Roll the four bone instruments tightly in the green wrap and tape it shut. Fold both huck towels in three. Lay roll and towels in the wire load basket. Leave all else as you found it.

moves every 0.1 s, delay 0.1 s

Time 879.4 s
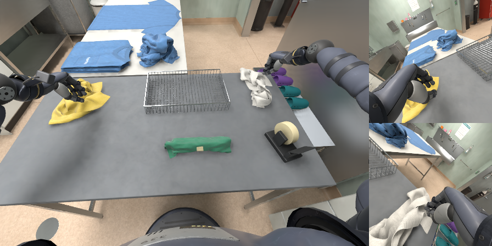C554 R599612408491598515470483594000t514545622i523552626m502551626r487551622l472553609e617561300 L408594351523595520513518402012t515466624i521440626m504440625r487439621l473437609e375590250 E494554

R523500487500504500500 L497500498 B500500522
R525500485500504500500 L498500498500499500500 B500500522
R526500484500504500500m501500500 L498500498 B500500523
R526500483500504500500 B500500523
R526500483500504500500 B500500522
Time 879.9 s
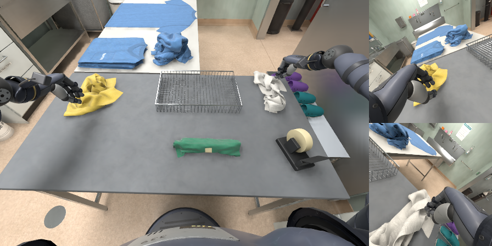C554 R612612400492598516477483596000t514545622i523552626m503551626r487551622l472553609e624560291 L407594350523595521514518403012t515466624i521440626m504440625r487439621l473437609e374590248 E494554

R526500483500504500500m500499499 B500500521
R526500482500504500500 L502500501 B500500520
R524500483500504500500 B500500519
R523500483500504500500 L503500502500501500500 B500500516
R521500484500504500500 L504500503 B500500514
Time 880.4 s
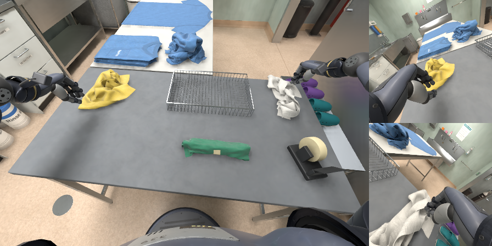C554 R625612392494598517483482597000t514545622i523552626m503551625r487551622l472553609e629558282 L407594351523595521514518403012t515466624i521440626m504440625r487439621l473437609e375590250 E494554

R519500486500503500500 L504500503500501500500 B500500512
R515500488500503500500 L504499503500501500500 B500500509
R513500489m501499500 L505500504500501500500 B500500506
R511500491500502500500 L506500504500501500500
R509500493 L506500504500501500500
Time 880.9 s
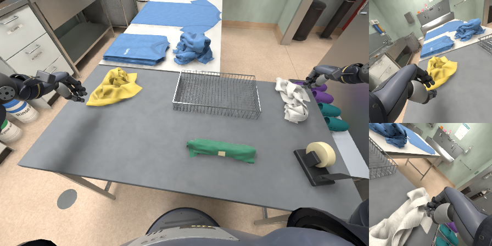C554 R635612384495598517489482598000t514545622i523552626m503551626r487551622l472553609e633556274 L410594353523595520512518402012t515466624i521440626m504440625r487439621l473437609e376591253 E494554

R506500495499501500500 L505500504500501500500
R504500496 L503500502500501500500
R502500498500501500500 L502500501
Rm500498499
Ri499498499
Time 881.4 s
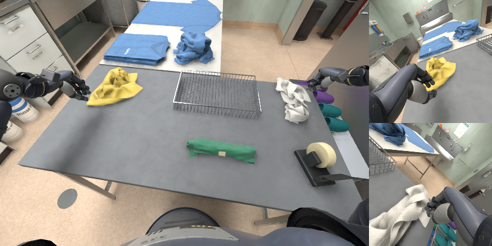C554 R638612382495598517491483598000t514545622i523552626m504551626r487551622l472553609e633556273 L412594354523595520510518402012t515466624i521440626m504440625r487439621l473437609e377591255 E494554

hold
hold
R500500501t501500500i500499500m500499499l500501500
R501500501499501500500t500492501i502507501m500507500r500508501l499508501
R502501502499502500500t500478502i501517502m500519501r500521501l499518501
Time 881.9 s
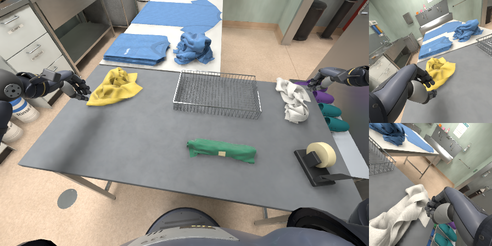C554 R638612382495598517492483598000t514544622i523552626m503550625r487551622l472553609e633556273 L412594354523595520510518402012t515466624i521440626m504440625r487439621l473437609e377591255 E494554

R502501503499503500500t500471501i502526500m499526500r500525500l500521500
R502501503498503500500i500523500m500519499r501516499l501519499
R502501503498502500500i499515498m501511499r500509499l501512499
R502502503498502500500i498506498r500504499
R502502503498503500500m501502500
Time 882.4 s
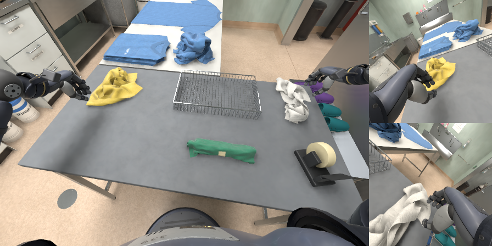C554 R639612383496599514496486599046t514516624i524577627m503576625r488576622l472578610e632556275 L412594354523595520510518402012t515466624i521440626m504440625r487439621l473437609e377591255 E494554

R502501502i499500499m500501500
R502501502499502500500
R502501503498503500500t501501501i499499499
R502501503498503500500
R501501503499502500500i499500500
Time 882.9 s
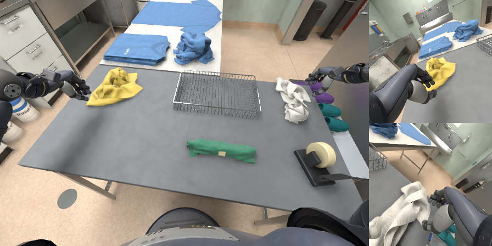C554 R640613385496599511501489599049t514514624i521578625m504578625r487579621l472580610e631557279 L412594354523595520510518402012t515466624i521440626m504440625r487439621l473437609e377591255 E494554

R502502503499502500500
R503502503498503500500
R502501503498503500500
R501501503498502500500
R502501502498502500500
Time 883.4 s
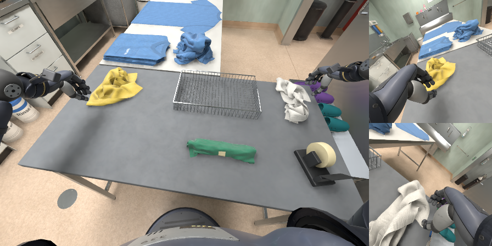C554 R641614387496600508506492600048t515515624i521579626m504578625r487579621l472580610e630558281 L412594354523595520510518402012t515466624i521440626m504440625r487439621l473437609e377591255 E494554

R502502502499502500500
R502502503499503499500
R502502503498503499500
R502502503498502500500
R502503503499502500500
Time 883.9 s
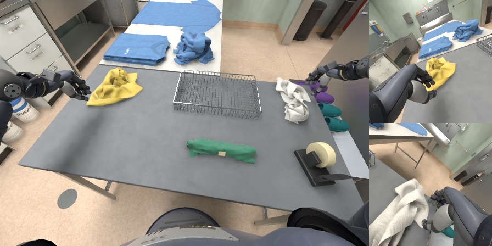C554 R642615388497600505510495599048t515515624i521579626m504578625r487579621l472580610e628558284 L412594354523595520510518402012t515466624i521440626m504440625r487439621l473437609e377591255 E494554

R501504502
R501506502
R501507502
R500507501
R500508501
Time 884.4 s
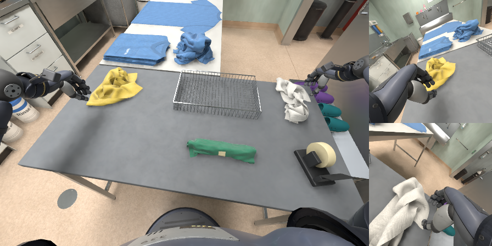C554 R643618389497600505512496599048t515515624i521579626m504578625r487579621l472580610e627560286 L412594354523595520510518402012t515466624i521440626m504440625r487439621l473437609e377591255 E494554

R500509501
R500509501
R500508500
R500507500
R500507500
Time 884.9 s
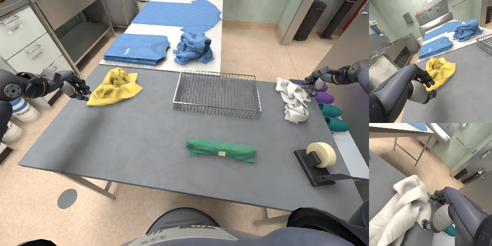C554 R643622390497600505511496599048t515515624i521579626m504578625r487579621l472580610e626561287 L412594354523595520510518402012t515466624i521440626m504440625r487439621l473437609e377591255 E494554

R500507500
R500506500
R500504500
hold
hold
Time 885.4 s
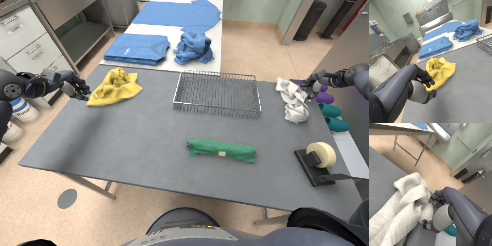C554 R643626390497600505512496599048t515515624i521579626m504578625r487579621l472580610e626563288 L412594354523595520510518402012t515466624i521440626m504440625r487439621l473437609e377591255 E494554

hold
R500502500499500500500
R499504500
R499504500
Rt501500500
hold
R500505500t502500500
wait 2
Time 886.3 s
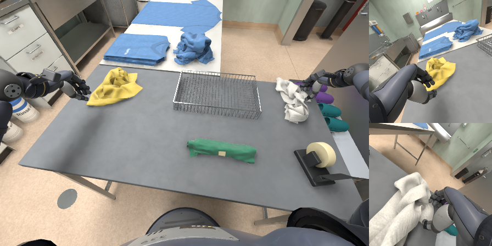C554 R643626390497600503511497599048t514516624i521579626m504578625r487579621l472580610e625563288 L412594354523595520510518402012t515466624i521440626m504440625r487439621l473437609e377591255 E494554

R500504500t503499501
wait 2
R500505500
hold
Rt503499500
hold
Rt501505500i500495500m500495500r500495500l500496500
R500504500500501501500
Ri500495500r500495500
Rt500505500i500494500m500495500r500495500l500496500
R499504500i500494500r500495500
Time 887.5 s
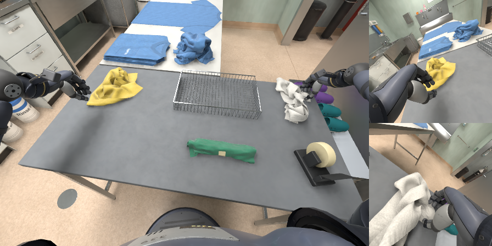C554 R643626390496600503512497599040t515518624i521573626m504573625r487573621l472577610e625563289 L412594354523595520510518402012t515466624i521440626m504440625r487439621l473437609e377591255 E494554

Rt500505500i500494500m500495500r500495500l500496500
Rt501505500i500494500m500495500r500495500l501495500
R500505501t501505500i500494500m500495500r500495500
Rt501505500i500494500m500495500r500495500l500495500
Rt501505500i500494500m500495500r500495500l500495500
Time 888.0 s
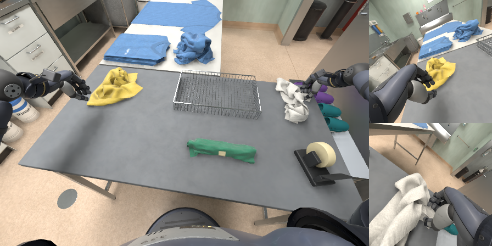C554 R642626390496600503512497599027t514523625i521564626m504565625r487565621l473570610e625563289 L412594354523595520510518402012t515466624i521440626m504440625r487439621l473437609e377591255 E494554

R500504501t501506500i500494500m500495500r500495500l500495500
R499505501t501506500i500493500m500495500r500495500l500494500
Rt500506499i500493499m500495500r500495500l500494500
Rt500506500i500493499m500495500r500495500l500494500
R500504500t500506500i500493499m500495500r500495500l500494500
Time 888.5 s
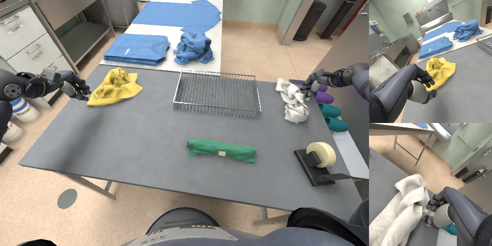C554 R642626390496600503512497599012t515529624i521555626m504557625r487558622l472561610e625563289 L412594354523595520510518402012t515466624i521440626m504440625r487439621l473437609e377591255 E494554

R499504500m500495500r500495500l500494500
Rt501506500i500495499m500495500r500495500l500494500
Rt501506500m500495500r500495500l500494500
Rt501507500m500494500r500495500l501494499
R499505500t501505499i500499500m500499500
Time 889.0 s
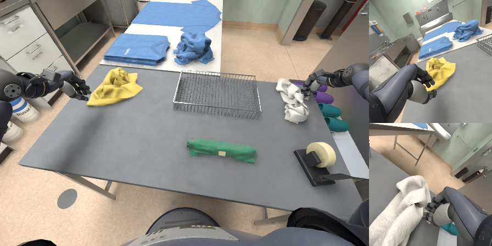C554 R642626390496600503512497599001t515534625i521549625m504551626r487550622l472552610e625563288 L412594354523595520510518402012t515466624i521440626m504440625r487439621l473437609e377591255 E494554

Rt501510497i500495498m500498499
Rt501515495i499492497m501496498
hold
hold
hold
hold
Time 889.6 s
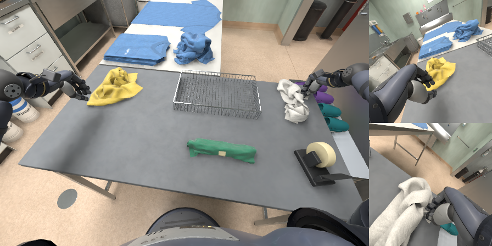C554 R641626390496600504512497599000t515535625i521549625m505549625r487547622l473549609e626563288 L412594354523595520510518402012t515466624i521440626m504440625r487439621l473437609e377591255 E494554

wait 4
Rt503523492i499489495m500495497
Rt504534485i498483492m500492496
Rt505538482i497480490m500490495
hold
Rt505536482
Rt505536481i497478489
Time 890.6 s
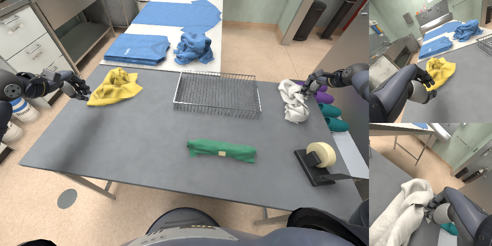C554 R641626390496600504512497599000t514538625i521550626m502548625r487547622l473549609e626563288 L412594354523595520510518402012t515466624i521440626m504440625r487439621l473437609e377591255 E494554

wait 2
R501502500
R500499500
R500495499500499500500
R499491498
R498489498501500500500
R497489498501500499500
R497490498502500499500
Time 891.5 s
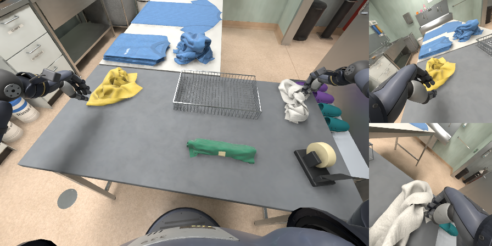C554 R640622389497600504512496599000t514538625i521550626m502548625r487547622l473549609e627561286 L412594354523595520510518402012t515466624i521440626m504440625r487439621l473437609e377591255 E494554

R497490497502500500500
R497490496502500500500
R496490496503500500500
R496491496503500500500
R496491497503500500500
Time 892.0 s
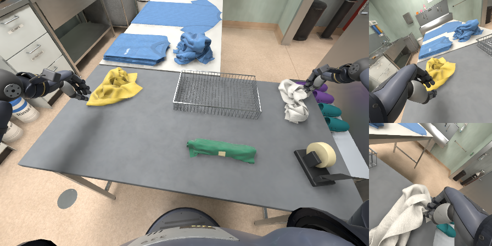C554 R639617387498600508511492599000t514538625i521550626m502548625r487547622l473549609e630558281 L412594354523595520510518402012t515466624i521440626m504440625r487439621l473437609e377591255 E494554

R496491497503500500500
R496491496503500500500
R496490496503500500500
R496490496503500500500
R495491497503500500500
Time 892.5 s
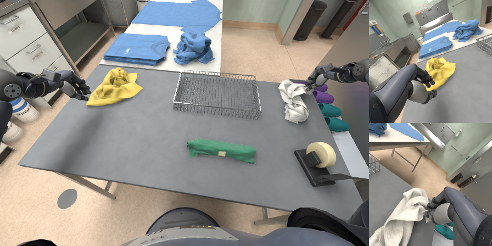C554 R636612386498599514511486598000t514538625i521550626m502548625r487547622l473549609e632556276 L412594354523595520510518402012t515466624i521440626m504440625r487439621l473437609e377591255 E494554

R496491497504500500500
R496492497504500500500
R497492496503500499500
R498494497
R499496499502500500500
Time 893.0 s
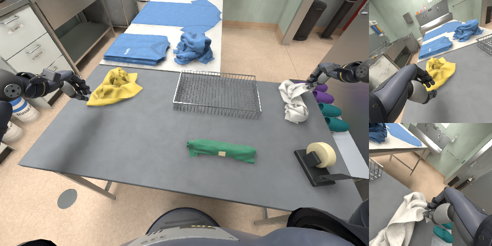C554 R634607384499598520511480597000t514538625i521550626m502548625r487547622l473549609e634554272 L412594354523595520510518402012t515466624i521440626m504440625r487439621l473437609e377591255 E494554

R499498500
hold
hold
hold
R498495498501500500500
R496489495503499500500
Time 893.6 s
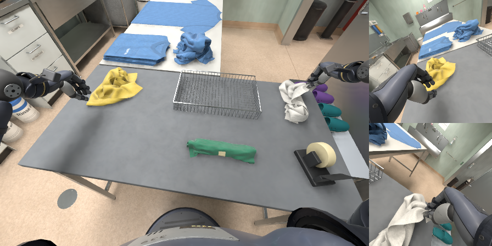C554 R634606384499598522511479597000t514538625i521550626m502548625r487547622l473549609e634554271 L412594354523595520510518402012t515466624i521440626m504440625r487439621l473437609e377591255 E494554

R493483493506499499500
R491480491508499499500
R491479491508499499500
R491479491507499499500
R491479492507499500500
